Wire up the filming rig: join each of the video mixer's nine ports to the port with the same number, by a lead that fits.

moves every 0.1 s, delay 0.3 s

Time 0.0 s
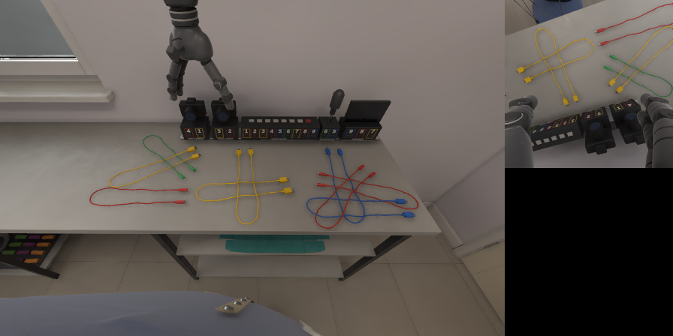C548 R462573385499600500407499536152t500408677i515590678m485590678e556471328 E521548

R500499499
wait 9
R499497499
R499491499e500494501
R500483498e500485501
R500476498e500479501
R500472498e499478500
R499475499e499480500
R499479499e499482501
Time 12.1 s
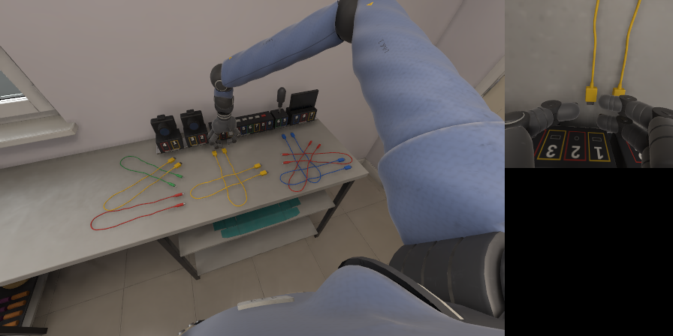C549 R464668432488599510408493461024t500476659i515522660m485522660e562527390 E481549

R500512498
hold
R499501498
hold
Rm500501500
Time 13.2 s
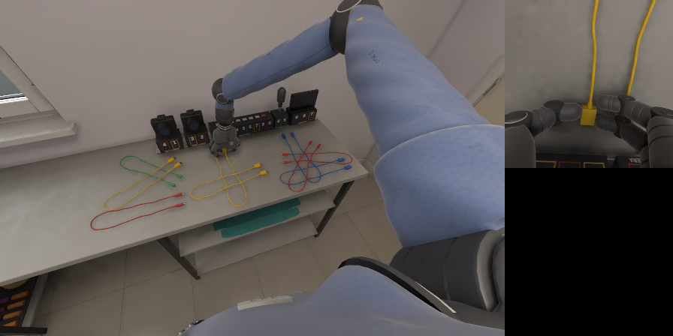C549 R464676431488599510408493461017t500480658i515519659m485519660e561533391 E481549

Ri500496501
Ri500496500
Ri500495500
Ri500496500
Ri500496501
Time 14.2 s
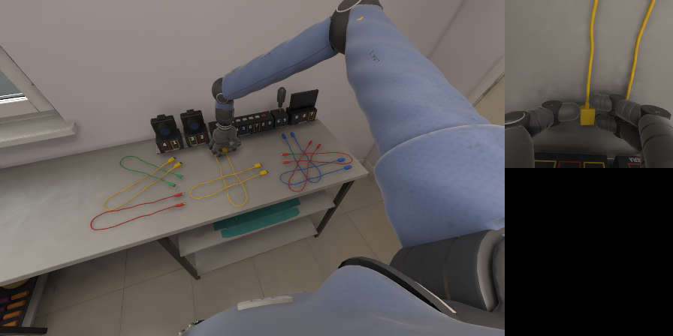C549 R464676431488599510408493461015t500477658i515509660m485520660e561533391 E481549

R509479499500501501500t500508497e512487497
R520471500500503503500t500508497i500494497
R529466502500504504500t500507497m500495499
R528470509500505505500i500495498m500496499
R520479515500505505500i500494497m500495498
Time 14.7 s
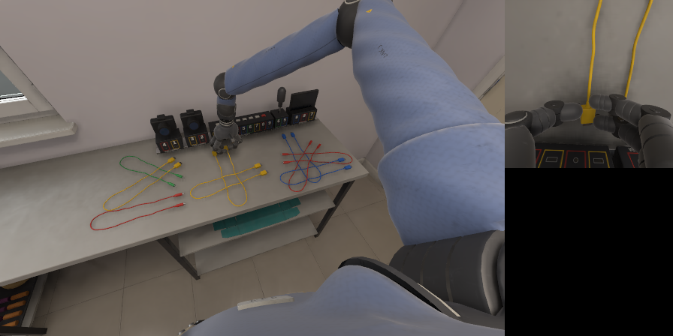C549 R468668431486599510408491463011t500480659i515509660m485517659e569527390 E481549

R507493521500503503500m500496498
R496503521t500506497e492507503
R493508515e487507504
R495505508
R499502502
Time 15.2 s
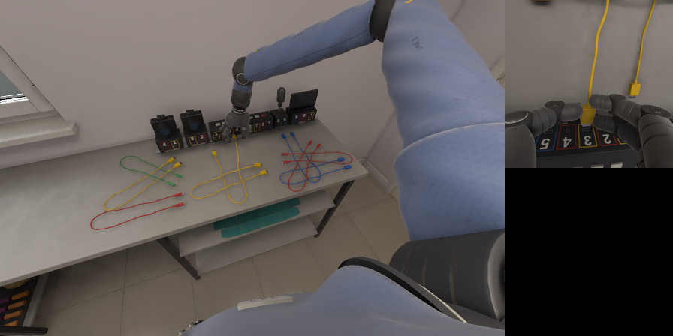C549 R475660439480597511406485468011t500480659i515509660m485517660e579525388 E481549

R500499499
hold
hold
hold
hold
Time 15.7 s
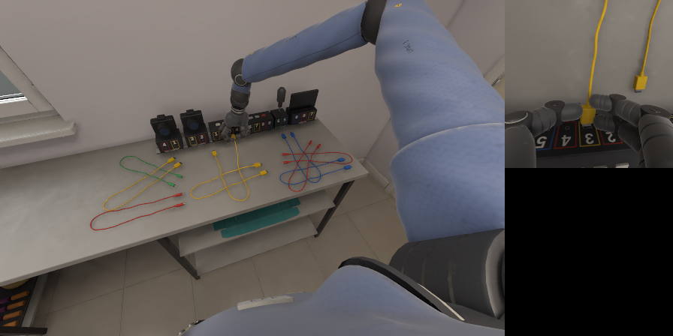C549 R475662442481597512406485468011t500480659i515509660m485517660e578526388 E481549

hold
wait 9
R498502502500500502500
R497505506500499504500
R496507508500498505500
R496505508500499505500
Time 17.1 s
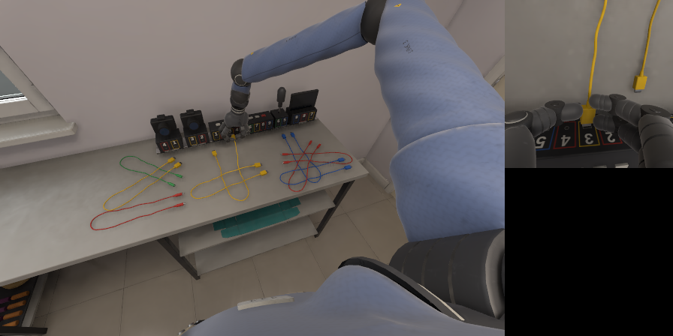C549 R475662442480597512406485468011t500480659i515509660m485517660e578527388 E481549

R497503504500499503500
hold
hold
hold
R499498499
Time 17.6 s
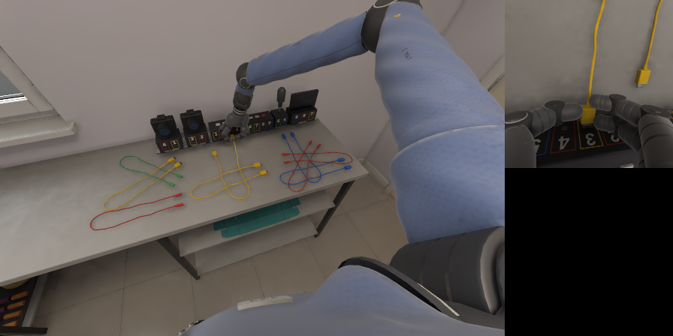C549 R473666446474596510408478466011t500480659i515509660m485517660e580531388 E481549

hold
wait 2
R498498500499500500500
R497499501
R497501502
R497502502
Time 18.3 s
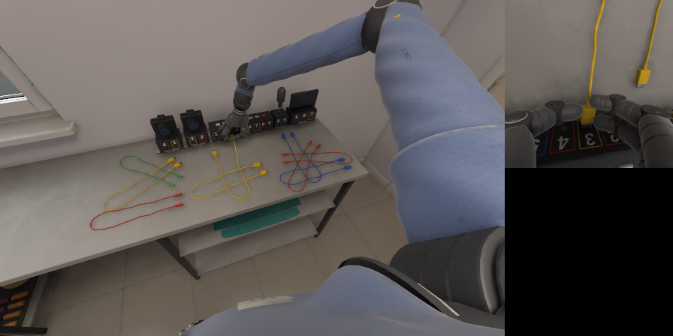C549 R473666446473596510408478466011t500480659i515509660m485517660e580531389 E481549

R498501502
hold
R498498501t500507497m500495498
R498498502t500508497i500493497m500494498
R498498502t500509496
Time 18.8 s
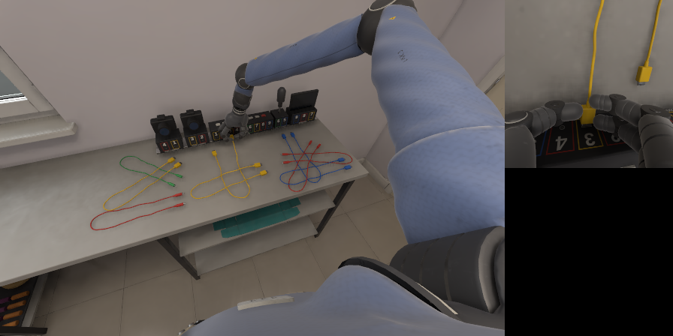C549 R472667447473596510408478466011t500480659i515509660m485517660e579533389 E481549

Ri500492496
hold
Rm500493497
Rt500511494i500490494m500492496
R499498502t500517490i500485491m500486493
Rt500522486i500481488m500482491
Rt500523485m500482490
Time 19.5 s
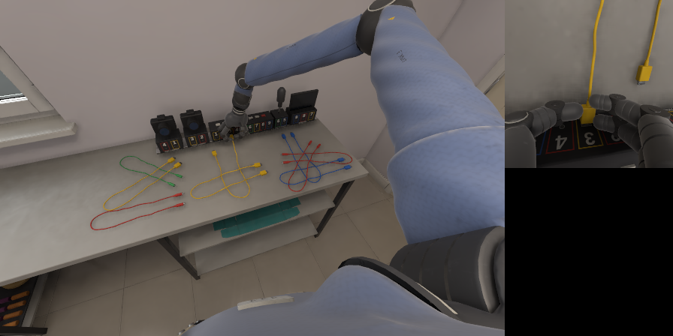C549 R472667448473596510408478467010t500480659i515509661m485517660e578533389 E481549

R498498502
Ri500480487m500481490
R498498503
R498498505
R497498506
R497498507
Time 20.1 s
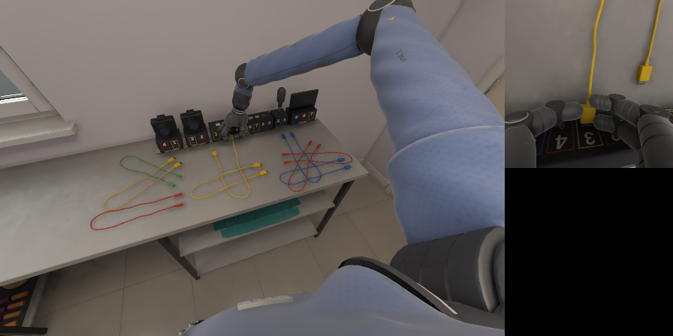C549 R472667448473596510408478467010t500481660i515509661m485517660e578533390 E481549

R496497508
hold
R497497505
R498498504
R498498502
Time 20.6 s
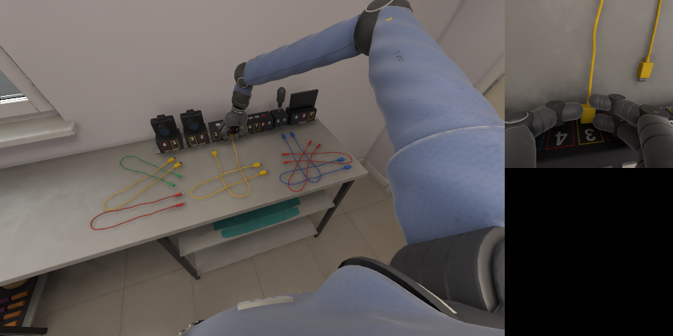C549 R471666450474596509408478466010t500481660i515509661m485517660e577533390 E481549

R499498501
R499499499
Re497501501
hold
hold
hold
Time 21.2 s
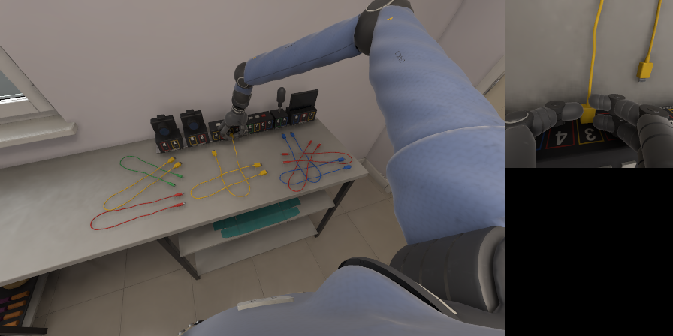C549 R471667449474596510408478466010t500480660i515509661m485517660e577533390 E481549

R499499499500500500500
Rt500518489i500488491m500487493
Rt500505496i500502496m500497497
Rt500496500i500513499m500505500
Rt500495500i500514499m500506500
R499498499t500494500i500513500m500507500
Ri500505500m500503500
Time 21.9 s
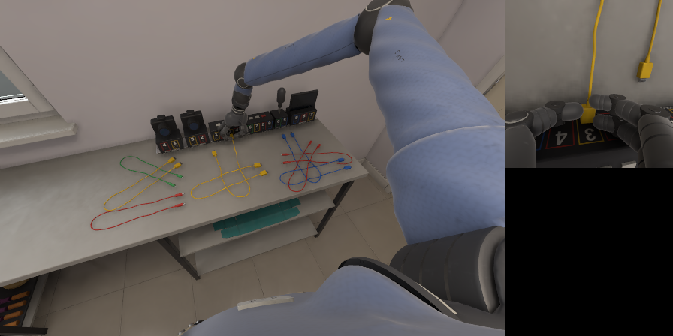C549 R471667449474596510408478466012t500481659i515512659m485517660e577533389 E481549

Rt500499499
Rt500501500
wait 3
R500497498
R500493497
R501487494
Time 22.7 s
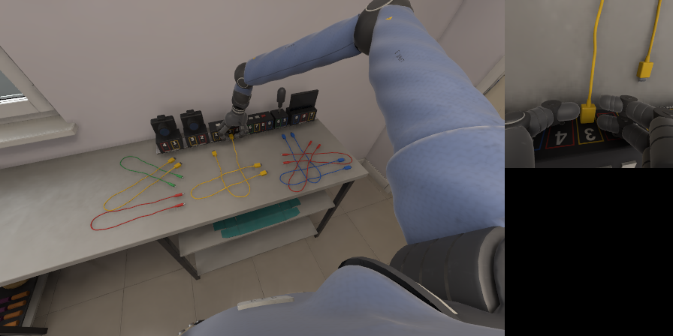C549 R471667449474596510408478466024t500476659i515523660m485523660e577533389 E481549

R504480484
R505477474500500499500
R493485465500499496500e495485498
R477497463501498493500
R462508467501498490500
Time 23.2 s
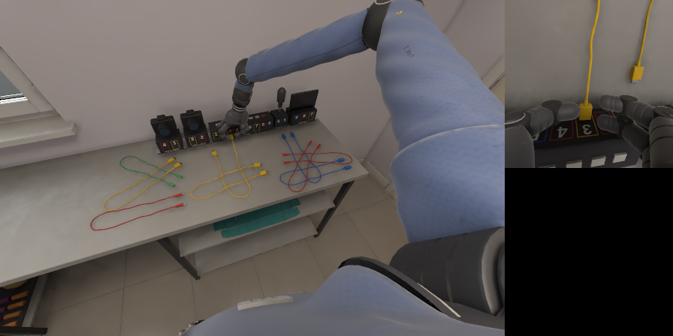C549 R473660443474596510408478466024t500476659i515523660m485523660e582528387 E481549

R455513474501498490500e433502508
R459513480501498491500e437503505
R468510484501498493500e449504502
R483504490501499496500e471505501
hold
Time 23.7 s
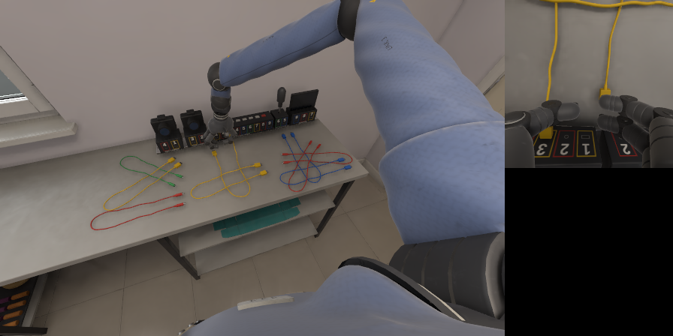C549 R456663428488599511407493463024t500476659i515523660m485523660e557524390 E481549

hold
R500499499
hold
hold
R498499498
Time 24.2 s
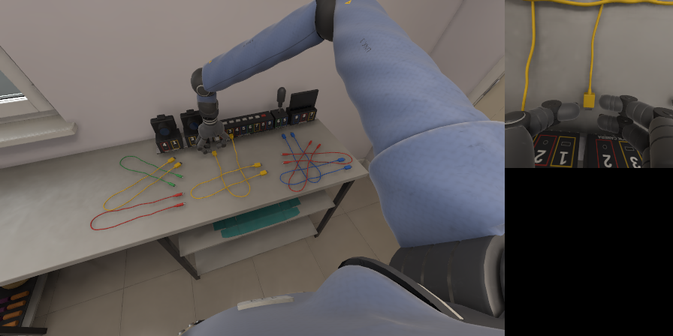C549 R452665426491599512408496462024t500476659i515523660m485523660e550525390 E481549

hold
hold
hold
R500514498
R501528498500499500500
R501529498
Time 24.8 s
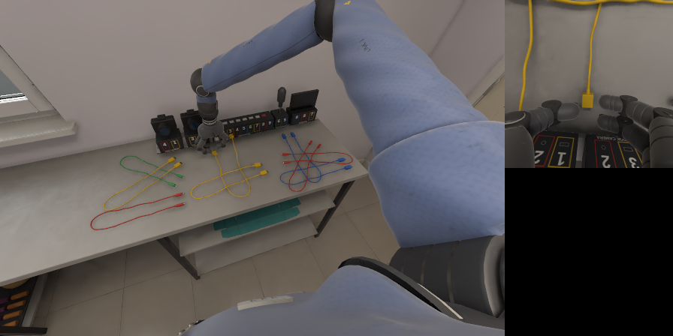C549 R452665425491599512408496462024t500476659i515523660m485523660e550525390 E481549

R500518499e494513502
R500508498
Ri500500501
R500501498
hold
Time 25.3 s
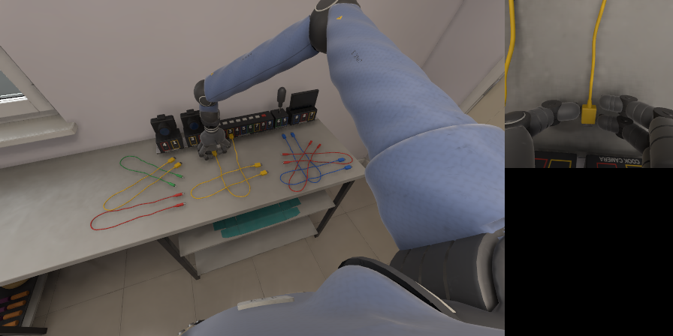C549 R452676425491599511408496461024t500476658i515522659m485523660e548532391 E481549

Rt500503500i500497502m500496500
R500500499t500504500m500495500
R500499499t500504500i500496501
Rt500504500i500496501m500495500
Rt500498500i500496501m500501500
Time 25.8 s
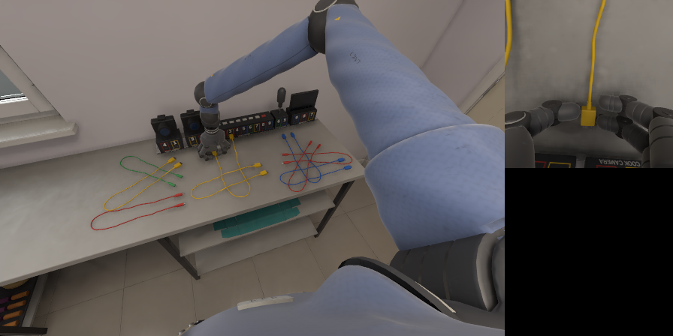C549 R452676425491599511408496461019t500478659i515520659m485520660e548532392 E481549

Ri500496501m500501500
Ri500496501
Ri500496501
Ri500496501
Ri500496501
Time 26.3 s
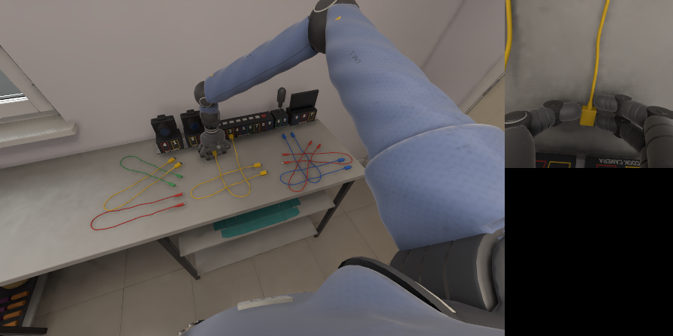C549 R452676425491599511408496461017t500478659i515515660m485520660e548532391 E481549

Ri500496501
Ri500496501
Ri500495501
R500498498t500502500i500500501m500499500
R500494498t500505499i500499499m500497499
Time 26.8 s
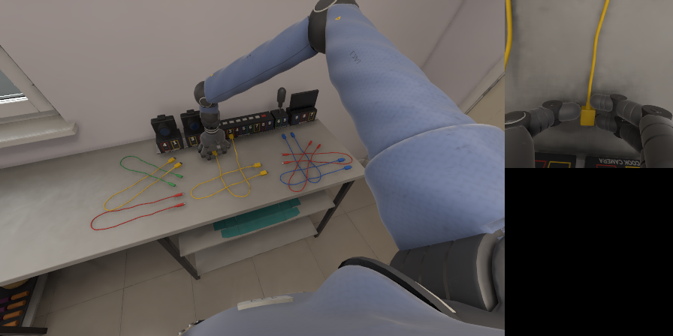C549 R452676425491599511408496461015t500477659i515509660m485520660e548532391 E481549

R498486498t500508497i500497497m500494498
R495476497500501501500t500509496i500494496m500493497
R489464495500502503500t500508496
R481458493500503504500t500507497i500494497e503483497
R469466490500503505500t500506497m500496498e492487497
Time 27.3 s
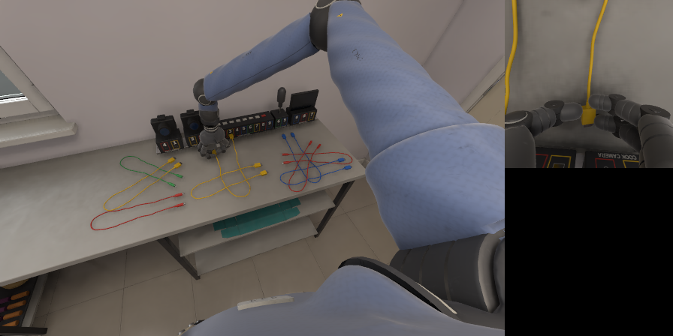C549 R451669424490599511408495462011t500480659i515509660m485518660e549529391 E481549

R460481489500503505500e482499499
R460499495500503505500t500507497i500494497m500495498e479511501
R466509505500503505500t500506497m500496498
R479514514t500507497m500495498
R489513518t500507496i500493497
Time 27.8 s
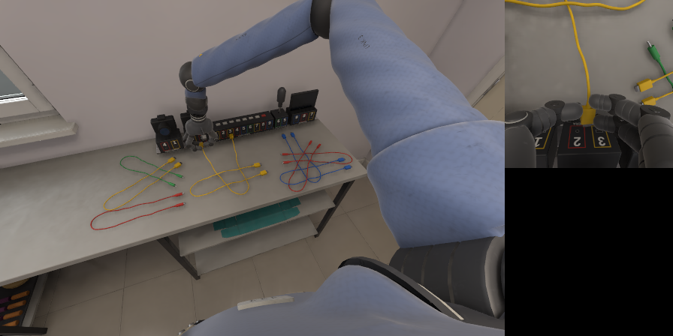C549 R433659422482598512406487467011t500480659i515509660m485517660e545525390 E481549

R495510514t500507497i500494497
R496506508t500506497
hold
hold
hold
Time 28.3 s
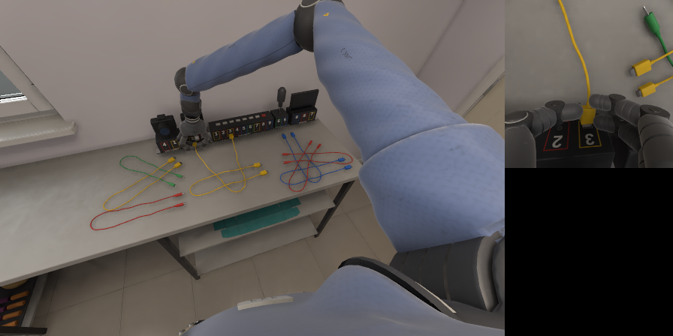C549 R428664429481597512406485468010t500480659i515509661m485517660e539531390 E481549

hold
R499499499
hold
hold
hold
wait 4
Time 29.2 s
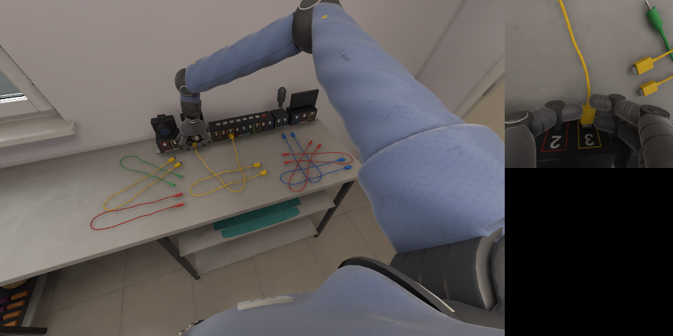C549 R428665429480597512406485468010t500480659i515509661m485517660e538532391 E481549

hold
R499500500500500502500
R499501502499500504500
R499501503498499505500
R498501503499499504500
R497502503
R496502502500500501500
R497501501
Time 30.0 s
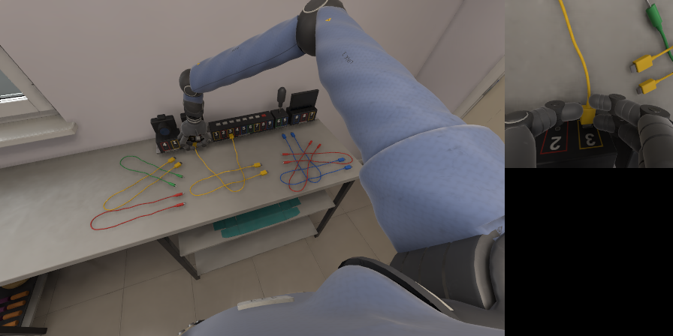C549 R427665430475596510408480468010t500480659i515509661m485517660e543534391 E481549

R499500501
R499499502t500507496i500493496m500495498
R499499503t500508496m500494498
R499499503t500509496i500492496
hold
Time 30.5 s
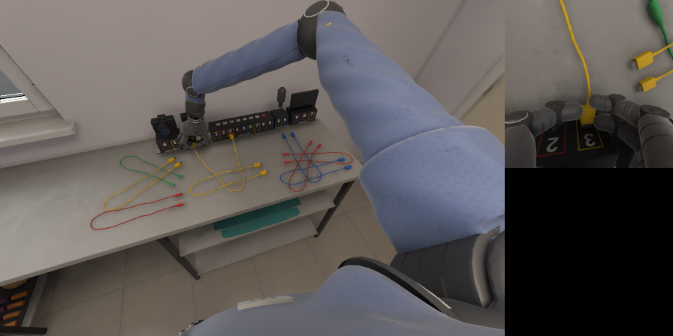C549 R426667431474596510408478468010t500480659i515509661m485517660e542536392 E481549

hold
R499498502t500514492i500487493m500489495
Rt500521487i500482488m500483491
Rt500523485i500480487m500482490
R499497503m500481490
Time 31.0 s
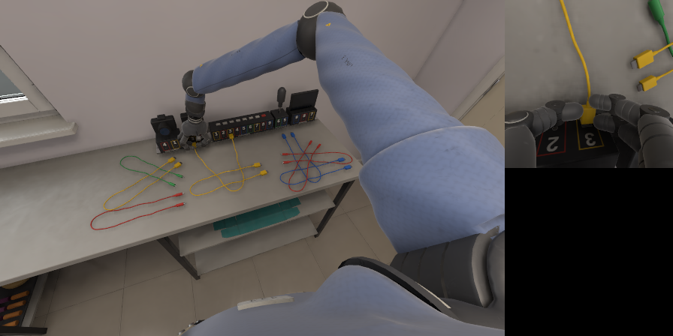C549 R426667432474596510408478468010t500481659i515509661m485517660e542536392 E481549

hold
hold
R498498505e495501500
R497498507e494499499
R497498508e494500499
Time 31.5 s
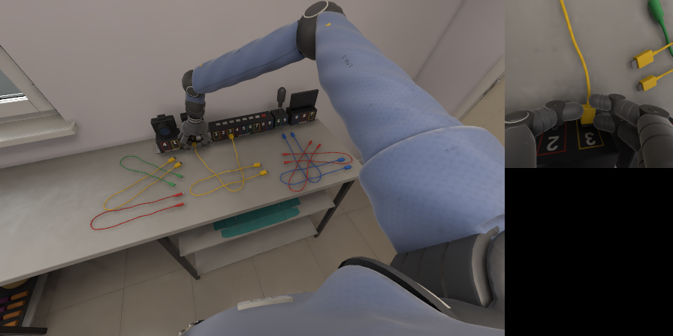C549 R426667432474596510408478468010t500481660i515509662m485517660e542536392 E481549

R497497510e495504500
Re496503500
hold
R498498504
R499499503
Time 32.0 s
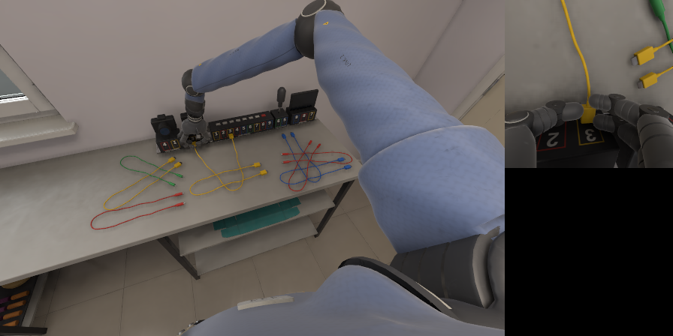C549 R426666434474596510408478468010t500481660i515509662m485517661e540535392 E481549

R499499501
R500499500
hold
hold
Rt500521486i500482488m500482490
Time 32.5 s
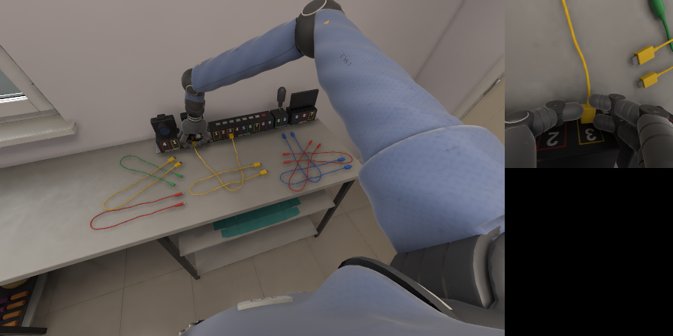C549 R426666433474596510408478467010t500481660i515509662m485517661e541535391 E481549

Rt500512492i500493493m500491494
Rt500501498i500507498m500500499
Rt500497500i500512499m500503500
Rt500496500i500512500m500504500
R499499499t500496500
Ri500503500m500502500
Rt500500499
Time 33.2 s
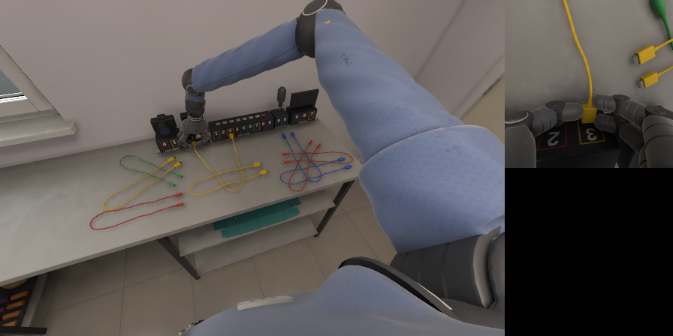C549 R426666434474596510408478468019t500478659i515520660m485520660e541535391 E481549

Ri500499500m500499500
Rt500501500
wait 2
R500495498
R500490496
R503483488
R507477476
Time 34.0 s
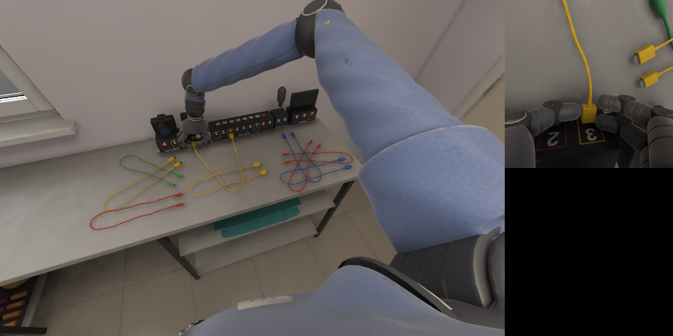C549 R426666433474596510408478468020t500478658i515521660m485520660e541534391 E481549

R519476474500502499500e522483499
R534483479500505498500e529485499
R546490490499508497500e534491499
R552497500499509496500e536495498
R554499507499509496500e533498498
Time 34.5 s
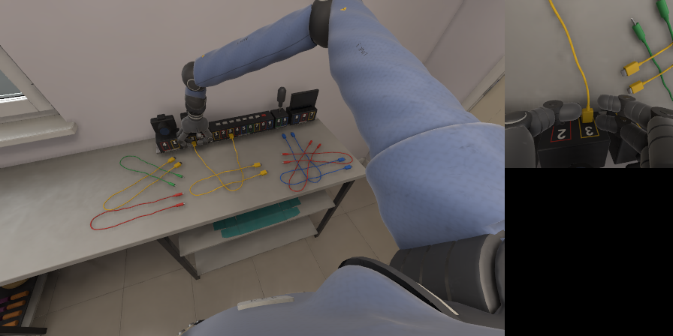C549 R435657424475596512407480471020t500478658i515521660m485520660e552527391 E481549

R554498508499510496500e534497497
R553498508499510496500e533497496
R554499507499510496500e532498495
R554498508499510496500
R554498508499509495500
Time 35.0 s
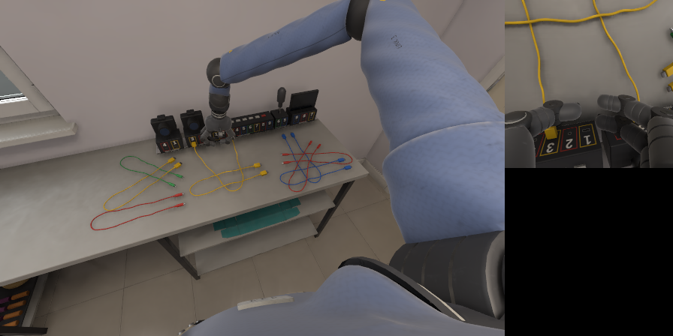C549 R466656428484598514402486490020t500478658i515521660m485520660e572524389 E481549

R554499508499509495500e531499493
R554499508499510496500e530498492
R553498508499510496500e529500492
R553498508499510496500e527502492
R554498508498510496500e533510491
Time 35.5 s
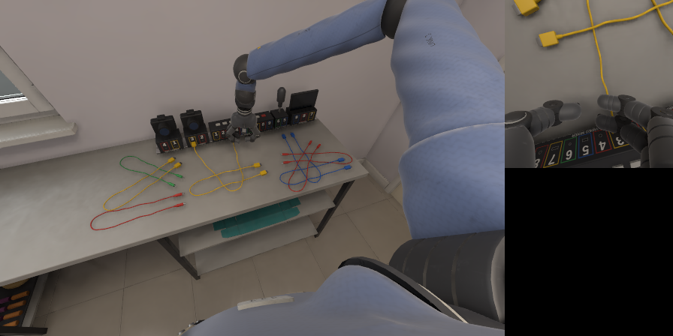C549 R493656432492599514401491507020t500478658i515521660m485520660e590522384 E481549

R554499507498510496500e534518491
R555499508498510496500
R554498509498510496500
R553498509498509496500e523502490
R554498508498509496500e521501490
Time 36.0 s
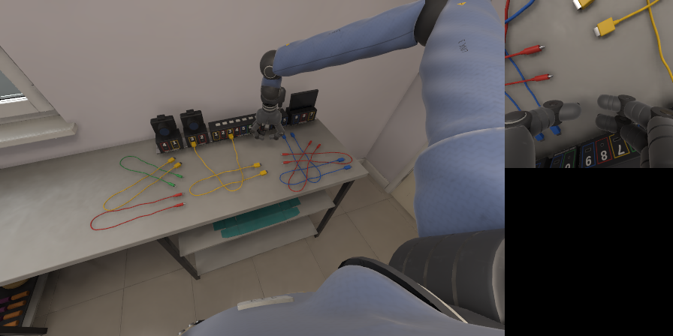C549 R522656437501599512403498525020t500478658i515521660m485520660e608526379 E481549

R554498508499510496500e521504490
R555499507498510496500e520505490
R553503508498510496500e516506492
R550510508498510497500e512510495
R543516507498509497500e509512497
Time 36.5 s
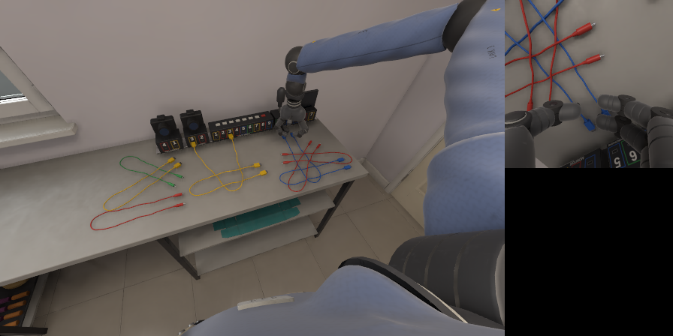C549 R552656442508599507409505542020t500478658i515521660m485520660e621527372 E481549

R534520505498507497500e503515501
R522516503499505498500e498510503
Re498505502
hold
hold
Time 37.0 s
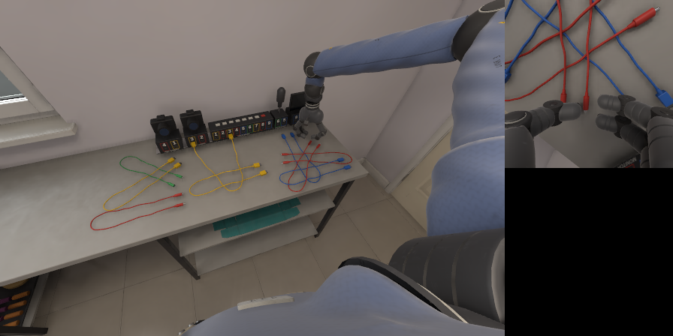C549 R573665446513599501417510554020t500478658i515521660m485520660e626532370 E481549

R500498498
hold
R500499499
R500499499
R500498499
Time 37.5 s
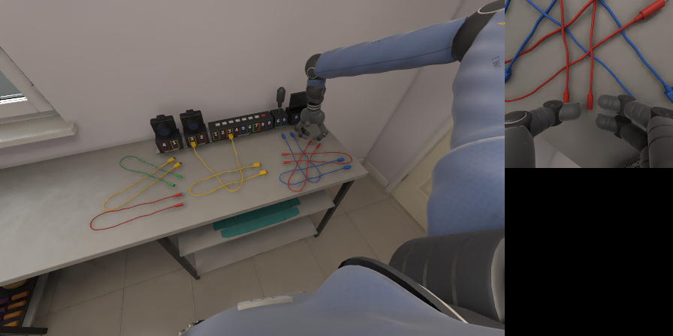C549 R574665446513599502417510555020t500478658i515521660m485520660e626532370 E481549

hold
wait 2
R500513498500499499500
R500526498
R500526498e497523505
R499516498e503523501
